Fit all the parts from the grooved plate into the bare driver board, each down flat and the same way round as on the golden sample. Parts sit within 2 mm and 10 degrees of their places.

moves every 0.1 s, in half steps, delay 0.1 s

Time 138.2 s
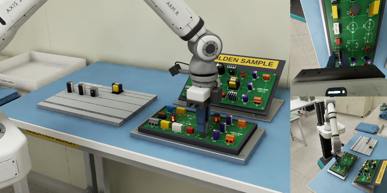C523 R533627484500600500552500585017e468503469

R498508499
R498504499
hold
R500502500
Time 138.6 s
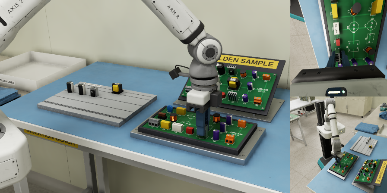C523 R533629484500600500552500585017e469504469

R500504500
R500506500
R500504500
R500502500
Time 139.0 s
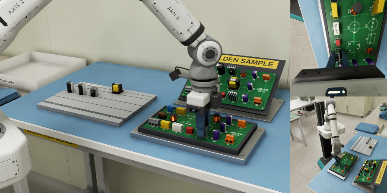C523 R533630484499600500553500585017e469505469

hold
hold
R500502500500500500510
R500502500500500500509
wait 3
